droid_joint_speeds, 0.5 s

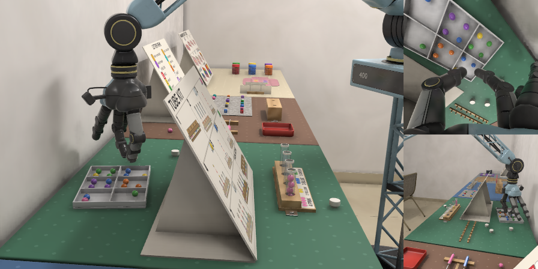R joints -6 56 -10 73 11 52 69, 878 6 67, -1 0 -100, 26 -97 -1, 16, tips 0 -21 176, 30 125 157, 0 18 178, -30 122 159. Torso joints 499. Base. Camera 1054 1055 402, -31 -91 -27, -95 32 1

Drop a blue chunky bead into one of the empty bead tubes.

[0.00, 0.02, 0.00, -0.01, 0.00, -0.01, 0.00, 0.90, 0.000, 0.000, 0.000, 0.000, 0.000, 0.000, 0.000, 0.000, 0.000, 0.000, 0.000, 0.000, 0.000, 0.000, 0.000, 0.000]
